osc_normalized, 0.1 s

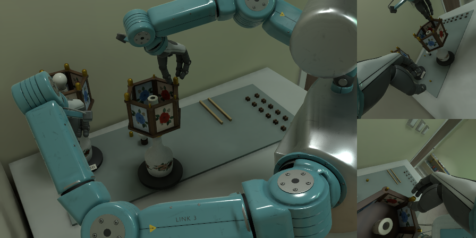R 525 -119 356, -3 -5 -100, -28 -96 5, 24, tips 15 27 125, 24 66 125, 7 66 126. L 579 220 355, 0 0 -100, -50 87 0, 34, tips 15 -22 124, 24 -71 125, 7 -71 125. Base. Camera 2 682 927, 43 -67 -60, -86 -51 -5

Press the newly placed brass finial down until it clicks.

[-0.016, -0.038, 0.029, 0.014, -0.032, 0.008, 0.48, 0.000, 0.000, 0.000, 0.000, 0.000, 0.000, 0.000, 0.000, 0.000, 0.000, 0.000, 0.000, 0.000, 0.000, 0.000, 0.29, 0.000, 0.000, 0.000, 0.000, 0.000, 0.000, 0.000, 0.000, 0.000, 0.000, 0.000, 0.000]
